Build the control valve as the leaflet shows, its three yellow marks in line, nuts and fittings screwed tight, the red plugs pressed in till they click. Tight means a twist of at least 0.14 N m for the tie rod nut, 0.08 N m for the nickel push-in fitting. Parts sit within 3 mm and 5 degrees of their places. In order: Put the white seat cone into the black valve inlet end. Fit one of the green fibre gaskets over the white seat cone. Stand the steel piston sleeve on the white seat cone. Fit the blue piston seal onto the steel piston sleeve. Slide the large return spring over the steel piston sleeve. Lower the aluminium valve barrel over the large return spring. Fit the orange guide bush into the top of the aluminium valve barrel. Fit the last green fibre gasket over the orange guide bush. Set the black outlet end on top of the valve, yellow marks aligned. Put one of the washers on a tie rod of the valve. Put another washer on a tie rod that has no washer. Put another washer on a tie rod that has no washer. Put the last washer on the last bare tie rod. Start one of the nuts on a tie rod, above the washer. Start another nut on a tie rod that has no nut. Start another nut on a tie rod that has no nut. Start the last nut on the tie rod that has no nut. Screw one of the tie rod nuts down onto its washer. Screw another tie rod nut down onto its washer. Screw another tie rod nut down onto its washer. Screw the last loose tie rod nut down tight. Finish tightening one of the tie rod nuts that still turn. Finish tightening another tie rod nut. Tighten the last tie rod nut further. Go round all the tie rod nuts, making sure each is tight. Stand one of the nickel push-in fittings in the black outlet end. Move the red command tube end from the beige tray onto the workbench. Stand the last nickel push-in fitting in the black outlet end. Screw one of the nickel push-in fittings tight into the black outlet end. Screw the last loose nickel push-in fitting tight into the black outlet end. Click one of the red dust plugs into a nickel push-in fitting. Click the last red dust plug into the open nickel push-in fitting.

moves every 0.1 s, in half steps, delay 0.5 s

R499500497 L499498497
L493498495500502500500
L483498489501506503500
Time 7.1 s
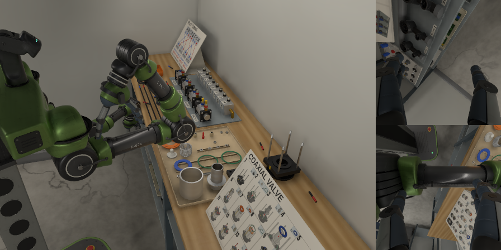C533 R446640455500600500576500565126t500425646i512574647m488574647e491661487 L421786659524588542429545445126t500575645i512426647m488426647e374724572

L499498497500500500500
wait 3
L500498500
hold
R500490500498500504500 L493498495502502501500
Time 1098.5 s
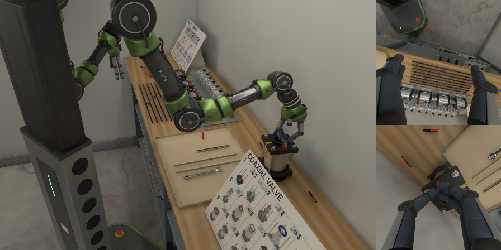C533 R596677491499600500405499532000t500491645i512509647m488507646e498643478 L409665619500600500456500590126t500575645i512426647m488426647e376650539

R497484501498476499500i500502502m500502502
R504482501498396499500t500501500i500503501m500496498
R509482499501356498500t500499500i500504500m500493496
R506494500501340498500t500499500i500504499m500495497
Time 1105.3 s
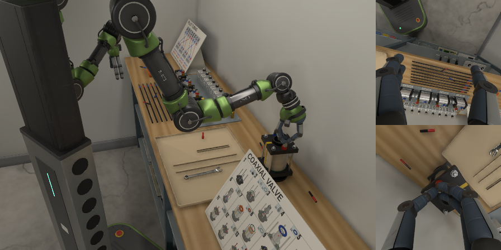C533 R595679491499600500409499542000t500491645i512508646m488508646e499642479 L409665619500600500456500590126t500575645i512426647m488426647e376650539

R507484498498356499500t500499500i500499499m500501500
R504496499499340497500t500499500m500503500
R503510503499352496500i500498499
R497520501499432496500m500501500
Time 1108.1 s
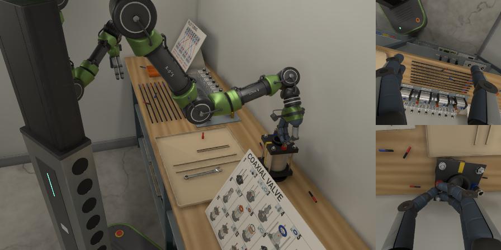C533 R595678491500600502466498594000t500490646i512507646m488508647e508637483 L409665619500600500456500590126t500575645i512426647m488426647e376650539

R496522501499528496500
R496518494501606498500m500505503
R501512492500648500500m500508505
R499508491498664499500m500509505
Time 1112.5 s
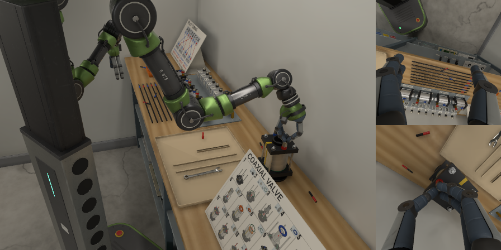C533 R595677491500600500417500555000t500491646i512506645m488509647e500642479 L409665619500600500456500590126t500575645i512426647m488426647e376650539

R501520498503464499500
R498518495501540498500
R499512491501610498500
R499508489500648500500
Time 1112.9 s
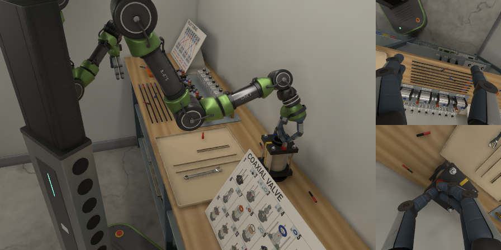C533 R595677491499600500416500554000t500491646i512508647m488508647e500642479 L409665619500600500456500590126t500575645i512426647m488426647e376650539

R499504491498662499500i500502500
R494500494496652499500t500501500i500503501m500499501
R495492496496572499500t500502499i500505501m500498501
R498484499496476499500i500506502m500497500
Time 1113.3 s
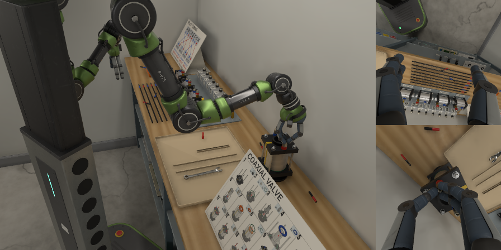C533 R595678491499600501407499537000t500491646i512508647m488508646e498643478 L409665619500600500456500590126t500575645i512426647m488426647e376650539

R503482499498396499500t500500499i500501501m500498499
R507484498498356499500m500498498
R504496499499340497500t500499501i500497500m500500499
R501510503499352497500m500501500
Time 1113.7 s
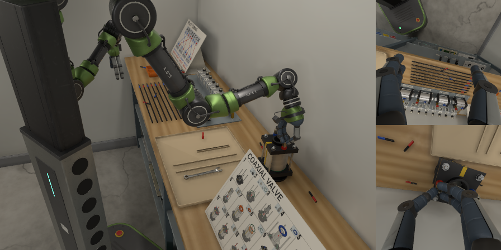C533 R595679491500600502459498591000t500490646i512507646m488509647e506638482 L409665619500600500456500590126t500575645i512426647m488426647e376650539

R497520501499432496500
R496520499499528496500
R496518494501606498500m500503502
R501514492500648500500m500505504
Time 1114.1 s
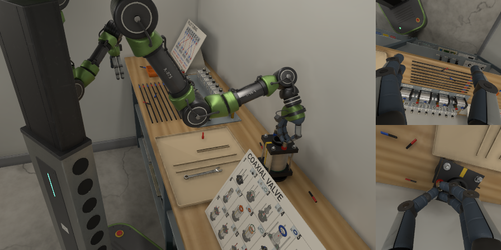C533 R595677491499600502436498577000t500491645i512510647m488507646e503640481 L410665619500600500456500590126t500575645i512426647m488426647e376650539

R501508492498664499500
R496504492496654501500t500500499
R497498497496572499500m500507505
R499492497496476499500m500508505
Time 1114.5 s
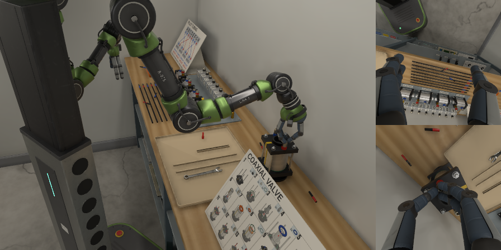C533 R595678491500600501407499537000t500491646i512508647m488506645e498643478 L409665619500600500456500590126t500575645i512426647m488426647e376650539

R505490498498396499500m500509504
R508486496500356500500m500502500
R505494498499342497500t500500501i500499499m500497498
R502508501499352497500i500496497m500495498
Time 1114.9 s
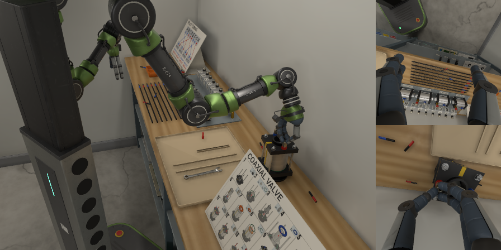C533 R595678491500600502459498591000t500491646i512508647m488505645e506638482 L409666620500600500456500590126t500575645i512426647m488426647e376650539

R497520503499434496500m500496498
R496522501499528497500i500499499m500497498
R496514494501606498500i500501501m500495498
R499506491500646500500i500503502m500494497
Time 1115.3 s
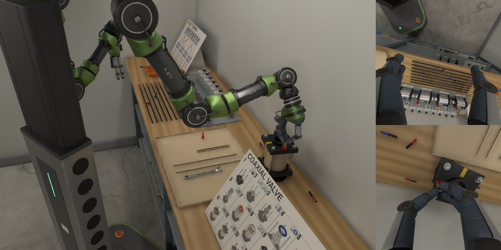C533 R595677491499600502435498576004t500491645i512510648m488513649e503640481 L410665619500600500456500590126t500575645i512426647m488426647e376650539

R496502492498664499500t500501499i500506504m500493498
R494498494496654499500i500507504
R495492496496572499500t500502498i500508504m500492498
R498486499496476499500i500510505m500492498
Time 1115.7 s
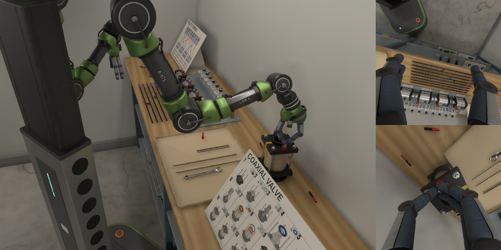C533 R596678491499600501406499533000t500491646i512507645m488510647e498643478 L409665619500600500456500590126t500575645i512426647m488426647e376650539

R503482499498398499500i500511505m500491498
R507482498500358500500
R504496499498342499500t500499502i500497498m500503500
R501512503499352497500
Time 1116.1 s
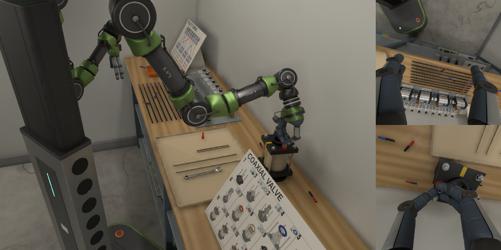C533 R595679491500600502450498587000t500490646i512505645m488509646e506638482 L409665619500600500456500590126t500575645i512426647m488426647e376650539

R497520503499432496500t500499501
R494522498499528496500
R494516494501606498500m500507502
R497510490500646500500i500498499m500511504
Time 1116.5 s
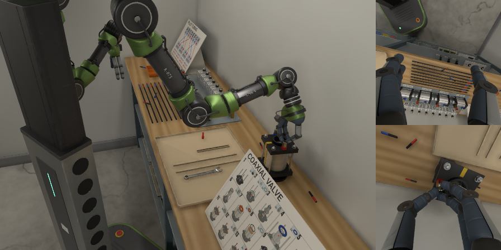C533 R595677491499600501444499583000t500492644i512513650m488503646e503640481 L410665619500600500456500590126t500575645i512426647m488426647e376650539

R497506490500664500500m500514506
R494500494497654501500i500501500
R494488498496574499500
R496478501496478501500i500502500m500510505
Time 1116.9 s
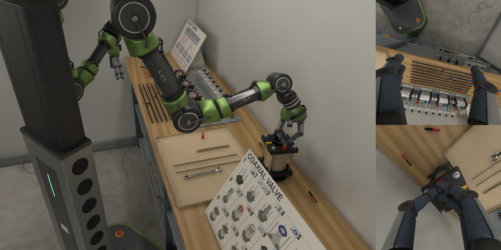C533 R596678491500600501407499537000t500491646i512509647m488504644e498643478 L409665619500600500456500590126t500575645i512426647m488426647e376650539

R502476501498398499500i500503500m500506504
R502476494500356500500
R491478463501342498500i500497497m500499501
R477486431499346497500i500495497
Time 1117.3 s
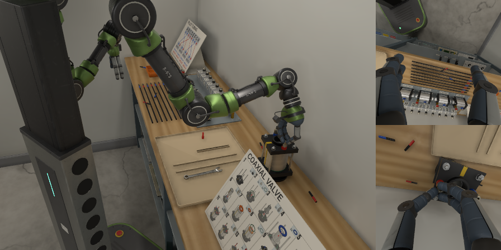C533 R595678490500600502459498591000t500491645i512507647m488506644e506638482 L409665619500600500456500590126t500575645i512426647m488426647e376650539

R475498430499384496500i500498499
R477504450499430496500i500500501
hold
hold
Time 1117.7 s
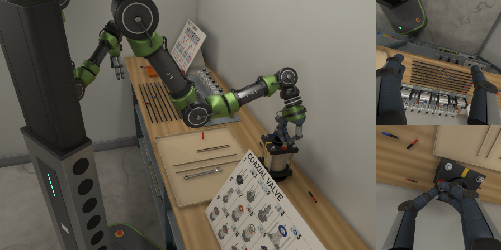C533 R596677490499600501436498577003t500491645i512511648m488511648e503640481 L410665619500600500456500590126t500575645i512426647m488426647e376650539

hold
hold
R496498499
hold
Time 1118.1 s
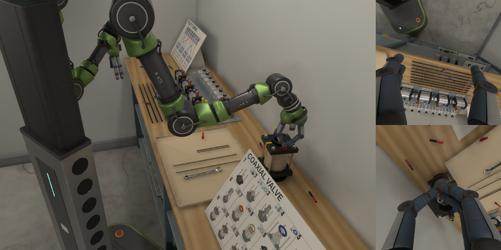C533 R592675482499600501402499519000t500491645i512507646m488508647e494645474 L409665619500600500456500590126t500575645i512426647m488426647e376650539

hold
hold
hold
hold
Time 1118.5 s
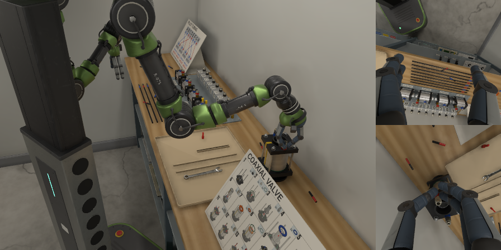C533 R592676481500600500401500514000t500491645i512508647m488508647e492645473 L410665619500600500456500590126t500575645i512426647m488426647e376650539

R511498542
R522496577
R524496578
R514498551
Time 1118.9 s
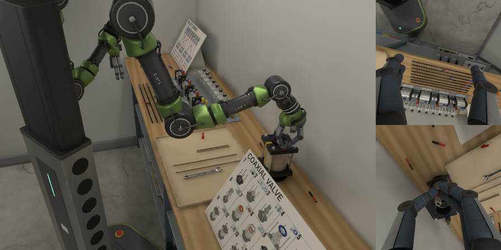C533 R592676481500600500401500514000t500491645i512508647m488508647e492645473 L409665619500600500456500590126t500575645i512426647m488426647e376650539

R506502521
R500506506
R498512499
R496518499501508498500
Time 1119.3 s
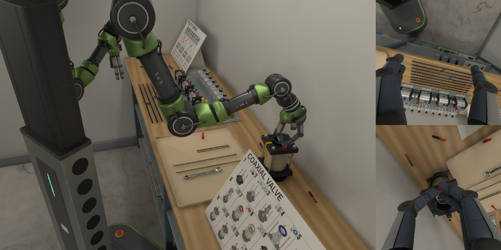C533 R594676487500600500401499514000t500491645i512508647m488508647e494644474 L409665619500600500456500590126t500575645i512426647m488426647e376650539

R499520497500548500500
R502516494500596500500
R503510492498636499500m500501500
R501506490498656499500
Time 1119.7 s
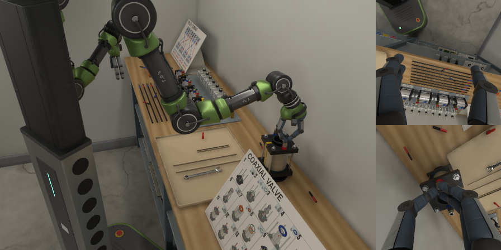C533 R596677492499600500401499514000t500491645i512508647m488508647e497643477 L409665619500600500456500590126t500575645i512426647m488426647e376650539

R498502493496666499500t500501500i500502501m500499499
R495496496496652499500i500505502m500496498
R496490499496572499500t500502500i500509504m500493498
R499482502498474499500i500513505m500490497
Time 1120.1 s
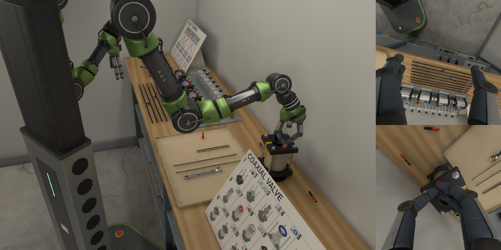C533 R595679491499600501409499540000t500491645i512507646m488508647e497643477 L409665619500600500456500590126t500575645i512426647m488426647e376650539

R504480501498396499500i500515506m500489497
R508482501500354500500
R504494499499340497500t500499500i500497498m500501500
R501510503499350496500
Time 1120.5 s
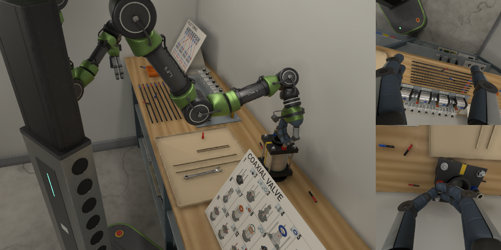C533 R595679490500600501467499594000t500491646i512504645m488511647e506638482 L409665619500600500456500590126t500575645i512426647m488426647e376650539

R497520501499432496500
R496520499499528496500m500503501
R496514494501606498500m500504502
R499510491500646500500i500497500m500507504
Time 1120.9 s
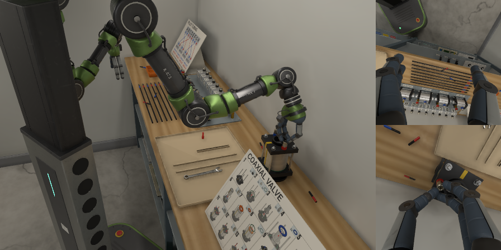C533 R596677491498600501428498569001t500492646i512518651m488502645e504640481 L409665619500600500456500590126t500575645i512426647m488426647e376650539

R498506493500662500500m500509505
R496502494498652499500i500502502
R496496499496572499500i500506502m500506504
R500486500496476499500i500510503m500502503
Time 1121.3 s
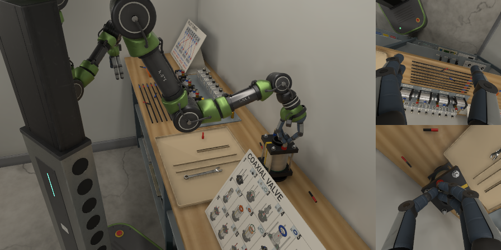C533 R595678491500600500410500543000t500491646i512508646m488505645e498643478 L409665619500600500456500590126t500575645i512426647m488426647e376650539

R504482501498396499500i500514503m500496500
R508482501501356498500i500514502m500492497
R506494502501340498500i500512501
R501510503499352496500i500498499
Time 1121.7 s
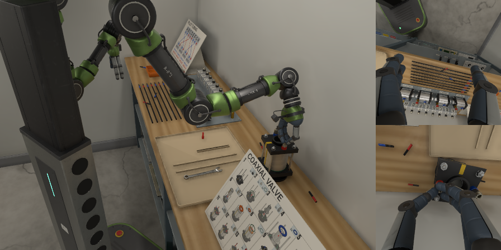C533 R595679491500600502467499594000t500491646i512504646m488512648e506638482 L409665619500600500456500590126t500575645i512426647m488426647e376650539

R497520501499432496500i500492499
R494520498499528496500i500490499
R496512494501606498500
R499506491500646500500i500493498
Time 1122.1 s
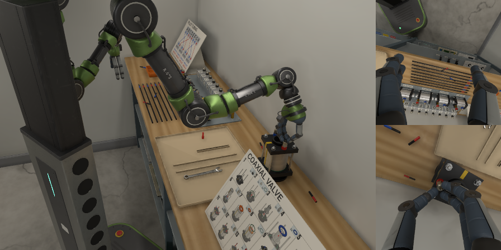C533 R596677491499600501435499576004t500491646i512515648m488510649e503640481 L410665619500600500456500590126t500575645i512426647m488426647e376650539

R497502490498662499500i500492498
R494498494496652499500i500492497
R495490496496572499500t500501499
R498484499498476499500t500502499i500496498
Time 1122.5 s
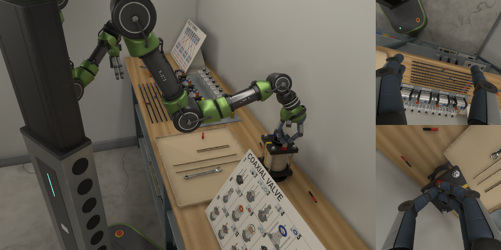C533 R595679492500600500410499543000t500491646i512511647m488505646e498643478 L409665619500600500456500590126t500575645i512426647m488426647e376650539

R505480498498398499500i500499499
R510482497500356500500
R507494498499340497500t500499501i500504501
R503510503499352496500i500503501
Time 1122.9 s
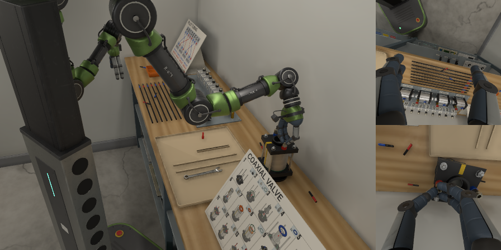C533 R595679491500600501466499594000t500490646i512506646m488508647e506638482 L409665619500600500456500590126t500575645i512426647m488426647e376650539

R497522503499434496500i500503501
R494522500499530496500
R496516494501606498500i500498499
R499510491500646500500i500498499
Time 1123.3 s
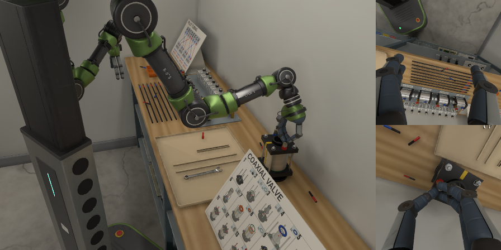C533 R596677491498600501428498569000t500492645i512506646m488506647e503640481 L409665619500600500456500590126t500575645i512426647m488426647e376650539

R498506493500662500500
R494500494498654499500t500501499i500503501
R495494496496576499500i500507503m500499501
R498486499496480499500i500513503
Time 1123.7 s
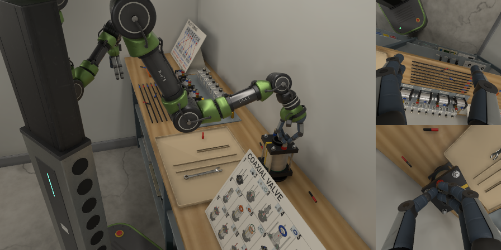C533 R595678491500600500410500543000t500490646i512508646m488503645e498643478 L409665619500600500456500590126t500575645i512426647m488426647e376650539

R504482499497398501500i500507501
R508482501500356500500i500510502
R505492504500340500500i500512502
R500502506499352497500i500513502m500496499
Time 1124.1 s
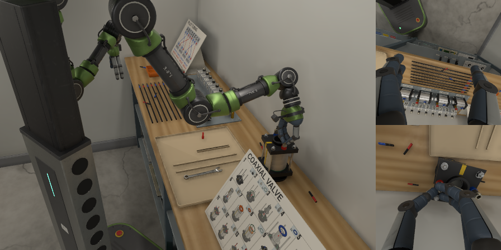C533 R595678491500600502466499594000t500491646i512502646m488509645e506638482 L409665619500600500456500590126t500575645i512426647m488426647e376650539

R494510504499432496500i500514501m500496499
R489514501499528497500i500514502m500497500
R491512495498606499500
R496508494497646501500
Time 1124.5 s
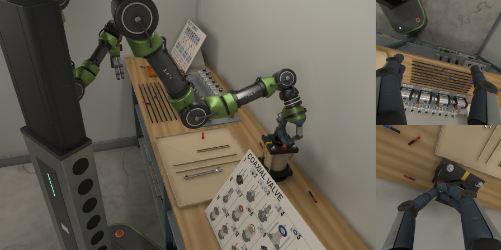C533 R596678491499600501428498569000t500491645i512506646m488511647e503640481 L410665619500600500456500590126t500575645i512426647m488426647e376650539

R493504496497664501500
R491500497496654501500
R492490499496572499500i500499503
R496482501496476501500t500500501i500493501m500499501
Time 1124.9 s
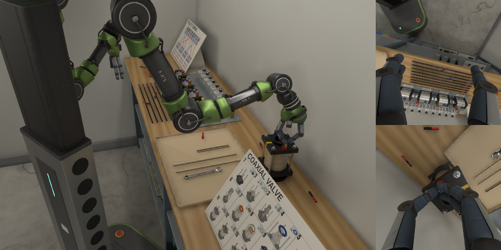C533 R596679491500600501410500543000t500491645i512506644m488510646e498643478 L409665619500600500456500590126t500575645i512426647m488426647e376650539

R501480498498396499500i500491499
R503482497500356500500i500493498
R503496499501342498500i500496498
R501512503499352497500i500498499
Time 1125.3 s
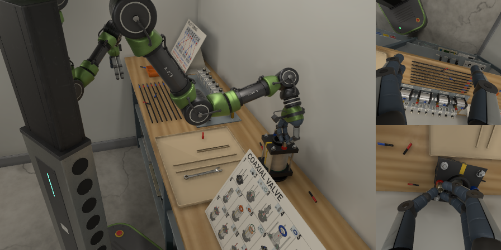C533 R595679491500600502459498591005t500491645i512516647m488510647e506638482 L409665619500600500456500590126t500575645i512426647m488426647e376650539

R499520504499432496500i500501500
R496522499499528497500t500500499
R498514495501606498500
R499508491500646500500i500502501
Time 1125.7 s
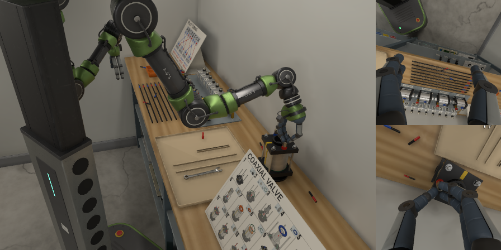C533 R595677491499600501428498569000t500491646i512508647m488509648e503640481 L409665619500600500456500590126t500575645i512426647m488426647e376650539

R496504492498664499500i500505502
R494498494496654499500i500508504
R494486498496572499500t500501500i500510505
R497474501496484499500t500502500i500513505m500498500
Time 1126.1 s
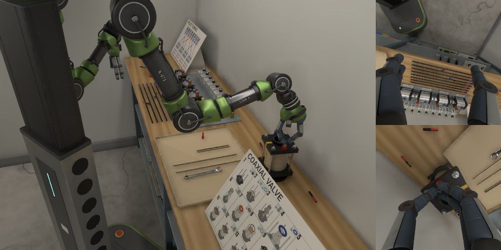C533 R596678491499600500407499536000t500491646i512507646m488509648e498643478 L409665619500600500456500590126t500575645i512426647m488426647e376650539

R498474499498446499500t500501500i500510503
R496478499498454499500i500500499
Rt500499500i500494497
Ri500492497m500501500
